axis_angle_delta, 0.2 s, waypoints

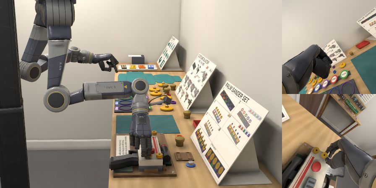R 343 -411 66, 1 -1 -100, -26 -97 1, 7, tips 14 36 122, 24 62 126, 6 54 122, -10 40 61, -21 39 55. L 408 276 220, 62 -16 -76, -74 20 -65, 0, tips 21 -44 80, 17 -48 124, 6 -44 74, -10 -40 66, -22 -39 59. Base. Camera -38 -1517 614, 30 91 -27, 95 -31 1

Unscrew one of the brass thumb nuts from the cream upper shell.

right position: 0.1 0.1 0.0; rotation: 0.09 0.05 -0.99 7.5; gripper: 0.0; thumb: 0.3 0.5 -0.1; index: -0.2 -0.9 -0.3; middle: 0.0 0.1 0.1; ring: 0.0 0.0 -0.3; little: 0.0 0.0 -0.2
left position: 0.0 0.0 0.0; rotation: -0.18 0.88 0.45 0.1; thumb: 0.0 0.0 0.1; index: 0.0 0.0 0.0; middle: 0.0 0.0 0.0; ring: 0.0 0.0 0.0; little: 0.0 0.0 0.0
base: 0.0 0.0 0.0
